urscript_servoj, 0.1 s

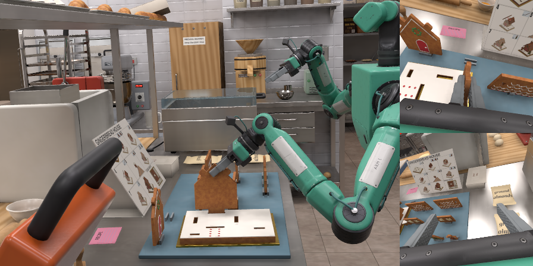R joints 19 69 30 141 -99 89 40, 437 -370 383, 82 21 -53, 16 -98 -13, 110. L joints 33 39 -24 124 -157 89 40, 631 281 168, 78 4 -63, 4 -100 0, 9. Torso joints 684. Base. Camera 493 1798 582, 11 -98 -19, -99 -11 -5
servoj([0.3377, 1.2007, 0.5156, 2.4693, -1.7283, 1.5564, 0.7051]) # right
rq_move(0) # right
servoj([0.5724, 0.6809, -0.4238, 2.1594, -2.7409, 1.5585, 0.6901]) # left
rq_move(235) # left
set_torso([0.684])
set_base([0.000, 0.000, 0.0000])

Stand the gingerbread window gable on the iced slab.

servoj([0.5618, 0.6816, -0.4264, 2.1584, -2.7491, 1.5477, 0.6925]) # left
rq_move(255) # left
set_base([0.000, 0.000, -0.0001])
